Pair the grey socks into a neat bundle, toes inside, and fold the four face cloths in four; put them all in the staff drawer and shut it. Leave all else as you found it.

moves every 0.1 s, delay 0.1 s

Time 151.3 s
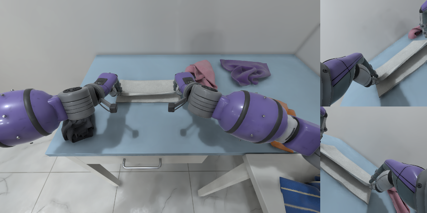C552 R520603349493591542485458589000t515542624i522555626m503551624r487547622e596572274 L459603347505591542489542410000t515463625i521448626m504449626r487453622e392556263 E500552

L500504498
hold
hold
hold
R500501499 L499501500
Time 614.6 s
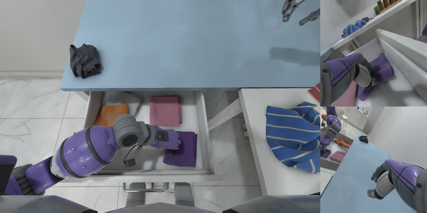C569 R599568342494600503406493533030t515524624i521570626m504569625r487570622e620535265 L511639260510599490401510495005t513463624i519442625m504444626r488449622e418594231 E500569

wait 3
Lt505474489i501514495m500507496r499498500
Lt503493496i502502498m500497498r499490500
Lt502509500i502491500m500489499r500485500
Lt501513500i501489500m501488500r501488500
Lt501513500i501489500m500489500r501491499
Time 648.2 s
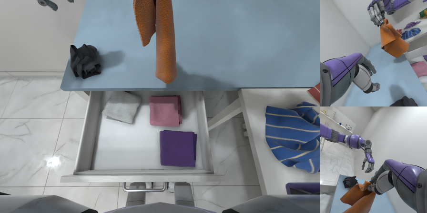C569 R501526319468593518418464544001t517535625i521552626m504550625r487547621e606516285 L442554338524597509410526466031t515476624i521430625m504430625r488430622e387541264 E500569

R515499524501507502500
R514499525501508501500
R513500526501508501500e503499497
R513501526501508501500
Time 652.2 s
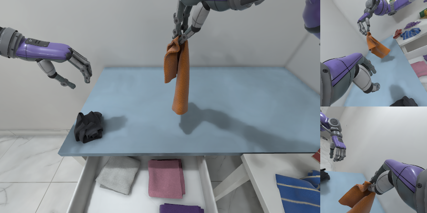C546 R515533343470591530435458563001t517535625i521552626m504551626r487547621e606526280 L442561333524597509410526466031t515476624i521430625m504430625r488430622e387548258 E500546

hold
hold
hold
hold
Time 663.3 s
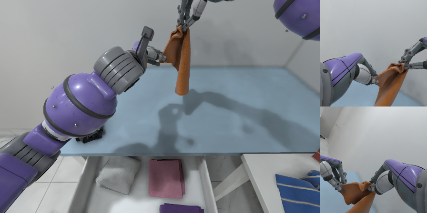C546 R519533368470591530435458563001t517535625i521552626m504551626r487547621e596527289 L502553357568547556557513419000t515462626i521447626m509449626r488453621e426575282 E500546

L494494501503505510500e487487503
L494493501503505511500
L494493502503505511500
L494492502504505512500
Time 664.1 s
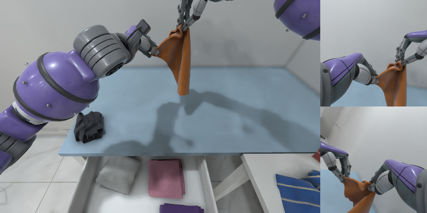C546 R519532368470591530435458563001t517535625i521552626m504551626r487547621e596527289 L497547358558564551536537414000t515462626i521447626m509449626r488453621e418563284 E500546

L496492502503505511500
L496492502503504511500
L496492502504504511500e493484502
L496493502503505511500
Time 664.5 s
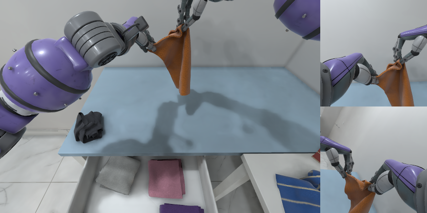C546 R519532368470591530435458563001t517535625i521552626m504551626r487547621e596527288 L495544359550570551523546414000t516462626i521447626m508449626r488453621e415557285 E500546

L496493502503505511500
L497493502503505512500
L497491501503505512500
L497492501503505511500
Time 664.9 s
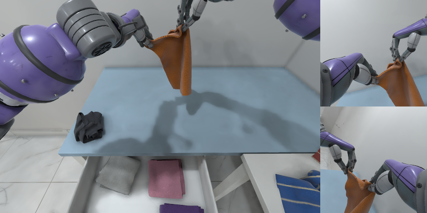C546 R519533368470591530435458563001t517535625i521552626m504551626r487547621e596527289 L493542360541576551508552415000t516462626i521447626m508449626r488453621e413551286 E500546

L497492502503505511500
L498492502503505511500
L498492502503505511500
L497493502503505511500
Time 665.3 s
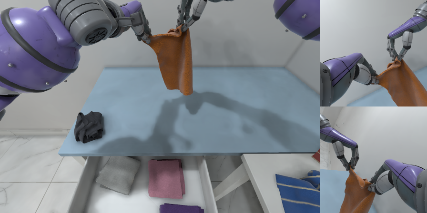C546 R519533368470591530435458563001t517535625i521552626m504551626r487547621e596527289 L492538361532580551493556417000t516462626i521447626m508449626r488453621e413546287 E500546

L497492502504504511500
L498493501503504510500
L499494501502504509500
L499495501502503506500
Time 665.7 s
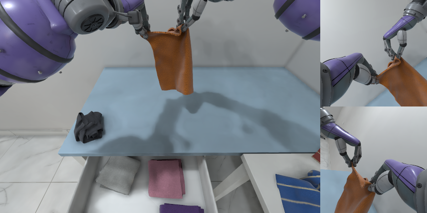C546 R519533368470591530435458563001t517535625i521552626m504551626r487547621e596527289 L491535361522582553479557421000t516462626i521447626m508449626r488453621e412542287 E500546

L499496501502502504500
hold
L499499500500500501500
hold
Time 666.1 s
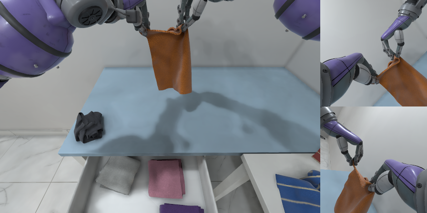C546 R519533368470591530435458563001t517535625i521552626m504551626r487547621e596527289 L490534362519582554473558423000t516462626i521447627m508449626r488453621e412541288 E500546

hold
hold
hold
hold
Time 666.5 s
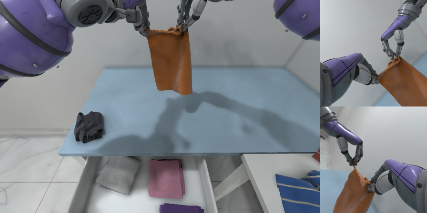C546 R519533368470591530435458563001t517535625i521552626m504551626r487547621e596527289 L490534362519582554473557423000t516462626i521447627m508449626r488453621e412541288 E500546

hold
hold
hold
hold
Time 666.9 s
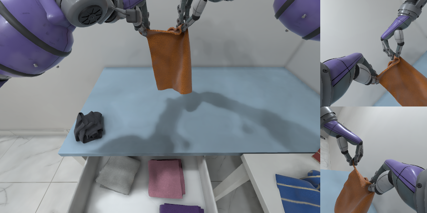C546 R519532368470591530435458563001t517535625i521552626m504551626r487547621e596527289 L490534362519582554473557423000t516462626i521447627m508449626r488453621e412541288 E500546

hold
hold
hold
hold
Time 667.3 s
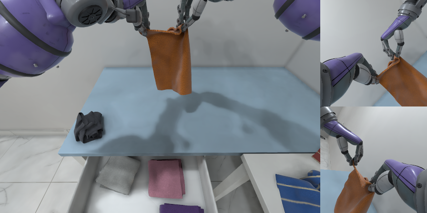C546 R519532368470591530435458563001t517535625i521552626m504551626r487547621e596527289 L490534362519582554473557423000t516462626i521447627m508449626r488453621e412541288 E500546

hold
hold
hold
hold
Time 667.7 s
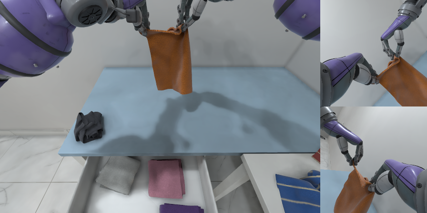C546 R519532368470591530435458563001t517535625i521552626m504551626r487547621e596527289 L490534362519582554473557423000t516462626i521447627m508449626r488453621e412541288 E500546

hold
hold
hold
hold
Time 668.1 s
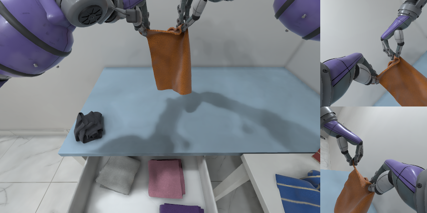C546 R519532368470591530435458563001t517535625i521552626m504551626r487547621e596527289 L490534362519582554473557423000t516462626i521447627m508449626r488453621e412541288 E500546

hold
hold
hold
hold
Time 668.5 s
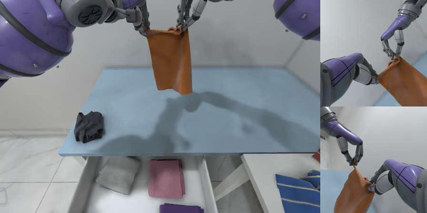C546 R519532368470591530435458563001t517535625i521552626m504551626r487547621e596527289 L490534362519582554473557423000t516462626i521447627m508449626r488453621e412541288 E500546

hold
hold
hold
hold
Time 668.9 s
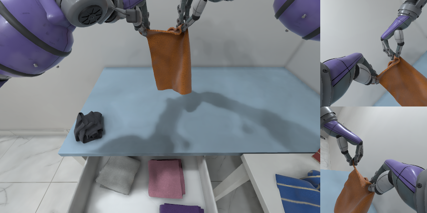C546 R519532368470591530435458563001t517535625i521552626m504551626r487547621e596527289 L490534362519582554473557423000t516462626i521447627m508449626r488453621e412541288 E500546

hold
Rt503534484i498480491m500491495r500501500
Rt501520492i499492496m500500498r499508501
Rt499499498i500510500m500510499r499516501
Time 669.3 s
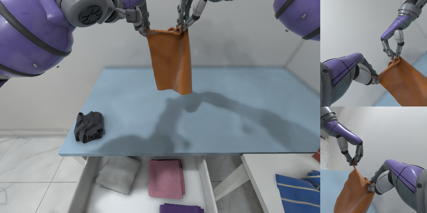C546 R519532368470591530435458563001t516536625i521553626m503551626r487547621e596527289 L490534362519582554473557423000t516462626i521447627m508449626r488453621e412541288 E500546

Rt499488500i500516499m501515500r500520501
Rt499486500i500513498m501514499r501512499
Ri500511499m500511500r501508499
Rt499496500i500504500m500505500
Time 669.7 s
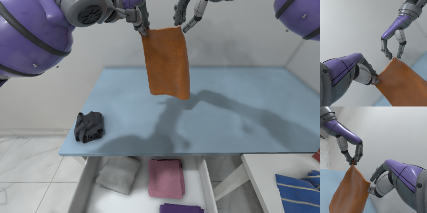C546 R519533368470591530435458563026t515526624i521567625m504566625r487566622e596527288 L490534362519582554473557422000t516462626i521447626m508449626r488453621e412541288 E500546

Ri500501501r500503500
hold
Rt500501500i500499500
hold
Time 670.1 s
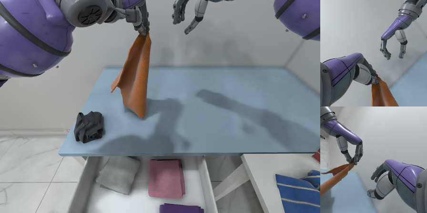C546 R519533368470591530435458563031t515524624i521570626m504570625r488570622e596527289 L490534362519582554473557422000t516462626i521447626m508449626r488453621e412541288 E500546

hold
hold
hold
hold
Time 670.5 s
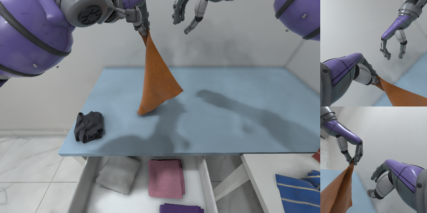C546 R519533368470591530435458563030t515524624i521569625m504570625r488570622e596527289 L490534362519582554473557422000t516462626i521447626m508449626r488453621e412541288 E500546

R502497500 L500498500
R505494500 L501496500
R508490499499500501500 L502494500
R511488498e504493496 L502492500e502492502
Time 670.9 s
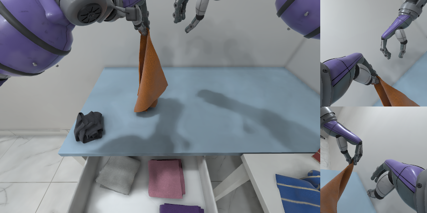C546 R520531368470591530435458563030t515524624i521569625m504570625r488570622e596526288 L491533362519582554473557422000t516462626i521447626m508449626r488453621e413540288 E500546

R513489498 L502490500
R514491497 L502489500
R514496497500499501500 L503490500
R514499497 L502490500501501500500
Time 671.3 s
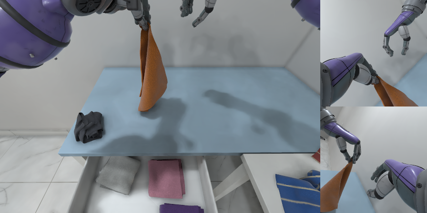C546 R526527367469591529435458563030t515524624i521569625m504570625r488570622e599525286 L491529362519582554473557422000t516462626i521447626m508449626r488453621e414537289 E500546

R514503496500499500500 L502490499
R513503495501498500500 L502491499501500500500
R514504495501498501500 L502491500
R514506495 L502491500501500500500
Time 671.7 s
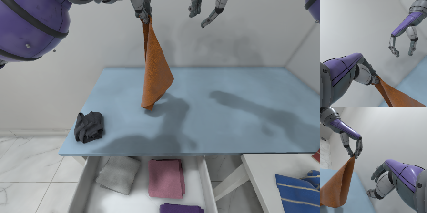C546 R532527366468590530434456561030t515524624i521569625m504570625r488570622e603527283 L492525362519581555473558423000t516462626i521447626m508449626r488453621e415535290 E500546

R514508495500499501500 L502491500501500499500
R513509494501498501500 L501492500501500499500
R513512494 L501492500
R514514493500499500500 L502492500501500500500
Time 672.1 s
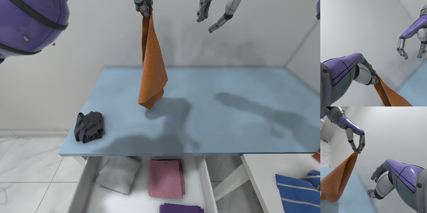C546 R538531363466589530433455559030t515524624i521569625m504570625r488570622e608531279 L493521362520580556473559424000t516462626i521447626m508449626r488453621e416533290 E500546

R513516493500498501500 L502493500
R513519493e512507486 L501493500501500500500
R513522493500499500500 L500493500
R513524492501499500500 L500493499501500500500
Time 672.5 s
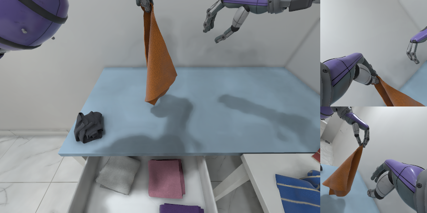C546 R544539360465589529433454558030t515524624i521569625m504570625r488570622e613534273 L494518362520580557473560425000t516462626i521447626m508449626r488453621e417532291 E500546

R512525492501498501500 L501495500
R510524493 L501496500501500499500
R507519495 L500497500
R505514496
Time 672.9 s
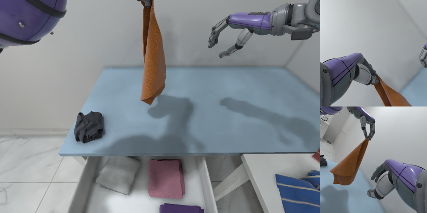C546 R548549357463588530432453556030t515524624i521569625m504570625r488570622e616539268 L494515362521579558474561426000t516462626i521447626m508449626r488453621e417531291 E500546

R503507498500499500500 L500499500
hold
hold
hold
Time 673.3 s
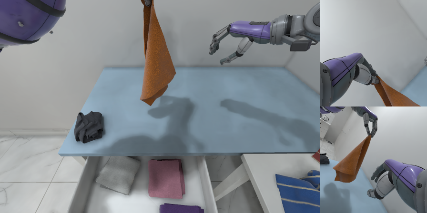C546 R549552356463588529432453556030t515524624i521569625m504570625r488570622e617540267 L494515362521579558474561426000t516462626i521447626m508449626r488453621e417531291 E500546

hold
hold
hold
hold
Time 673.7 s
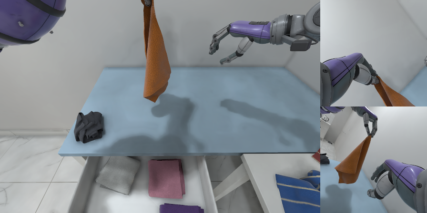C546 R549551356463588529432453556030t515524624i521569625m504570625r488570622e617540267 L494515362521579558474561426000t516462626i521447626m508449626r488453621e417531291 E500546

hold
hold
hold
hold
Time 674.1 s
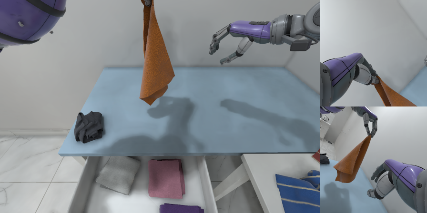C546 R549551356463588529432453556030t515524624i521569625m504570625r488570622e617540267 L494515362521579558474561426000t516462626i521447626m508449626r488453621e417531291 E500546

hold
hold
hold
hold
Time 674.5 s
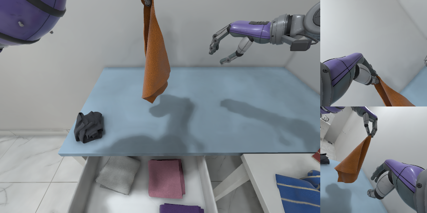C546 R549551356463588529432453556030t515524624i521569625m504570625r488570622e617540267 L494515362521579558474561426000t516462626i521447626m508449626r488453621e417531291 E500546

hold
hold
hold
hold
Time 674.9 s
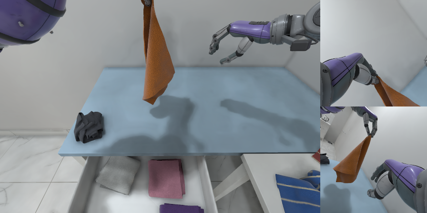C546 R549551356463588529432453556030t515524624i521569625m504570625r488570622e617540267 L494515362521579558474561426000t516462626i521447626m508449626r488453621e417531291 E500546

hold
hold
hold
hold
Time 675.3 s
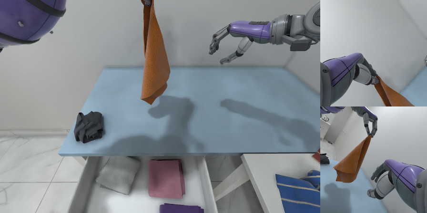C546 R549551356463588529432453556030t515524624i521569625m504570625r488570622e617540267 L494515362521579558474561426000t516462626i521447626m508450626r488453621e417531291 E500546

hold
hold
hold
hold
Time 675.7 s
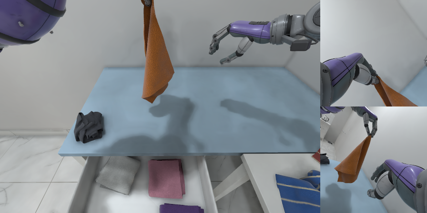C546 R549551356463588529432453556030t515524624i521569625m504570625r488570622e617540267 L494515362521579558474561426000t516462626i521447626m508450626r488453621e417531291 E500546

hold
hold
hold
hold
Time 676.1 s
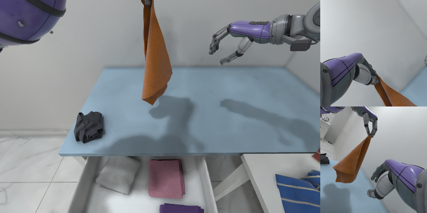C546 R549551356463588529432453556030t515524624i521569625m504570625r488570622e617540267 L494515362521579558474561426000t516462626i521447626m508450626r488453621e417531291 E500546

hold
hold
hold
hold
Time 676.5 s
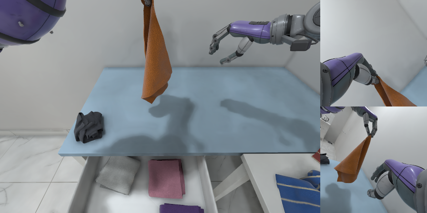C546 R549551356463588529432453556030t515524624i521569625m504570625r488570622e617540267 L494515362521579558474561426000t516462626i521447626m508450626r488453621e417531291 E500546

hold
hold
hold
hold
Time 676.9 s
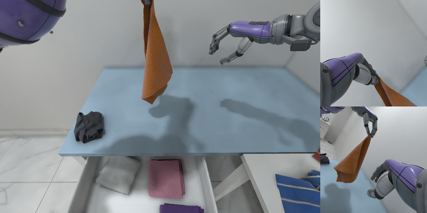C546 R549551356463588529432453556030t515524624i521569625m504570625r488570622e617540267 L494515362521579558474561426000t516462626i521447626m508450626r488453621e417531291 E500546

hold
hold
hold
hold
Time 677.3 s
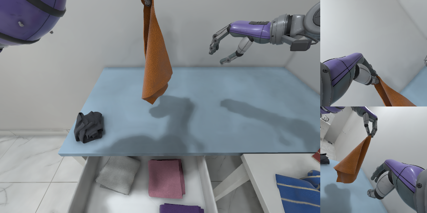C546 R549551356463588529432453556030t515524624i521569625m504570625r488570622e617540267 L494515362521579558474561426000t516462626i521447626m508450626r488453621e417531291 E500546

hold
hold
hold
hold
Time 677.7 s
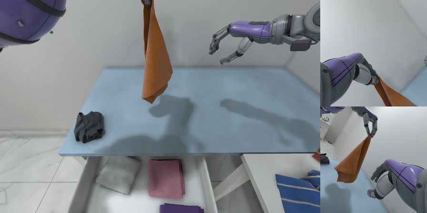C546 R549551356463588529432453556030t515524624i521569625m504570625r488570622e617540267 L494515362521579558474561426000t516462626i521447626m508450626r488453621e417531291 E500546

hold
hold
hold
hold
hold
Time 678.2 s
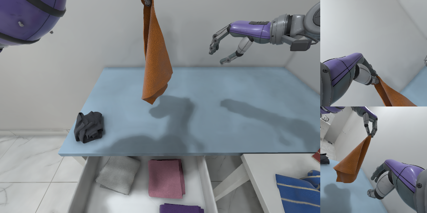C546 R549551356463588529432453556030t515524624i521569625m504570625r488570622e617540267 L494515362521579558474561426000t516462626i521447626m508450626r488453621e417531291 E500546

hold
hold
hold
hold
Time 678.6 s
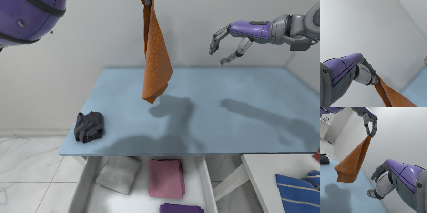C546 R549551356463588529432453556030t515524624i521569625m504570625r488570622e617540267 L494515362521579558474561426000t516462626i521447626m508450626r488453621e417531291 E500546

hold
hold
hold
hold
Lm497512494
